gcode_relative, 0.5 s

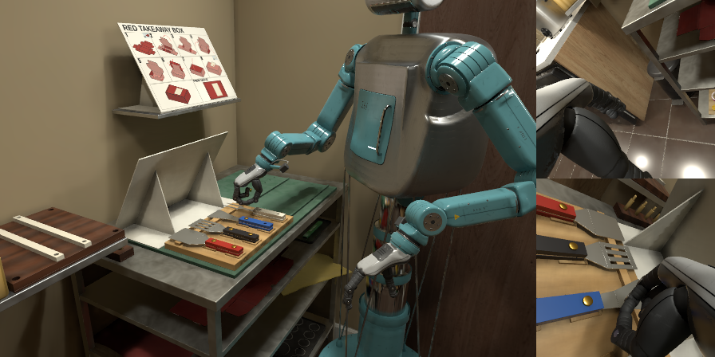R 456 -141 940, 0 0 -100, 100 -8 0, 0, tips 17 41 105, 20 51 106, 7 44 66. L 270 330 885, 0 0 -100, -100 0 0, 96, tips 15 12 123, 21 -106 124, 4 -106 125. Base. Camera 699 999 1432, -25 -91 -32, -96 26 0

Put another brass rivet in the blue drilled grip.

T1 G91 G1 X-25.3 Y-99.0 Z3.8 A-0.3 B-1.4 C0.0 S13.0
T1 M100 (thumb) -0.4 -12.6 2.2
T1 M100 (index) -1.7 13.1 2.9
T1 M100 (middle) -0.5 -0.2 4.6
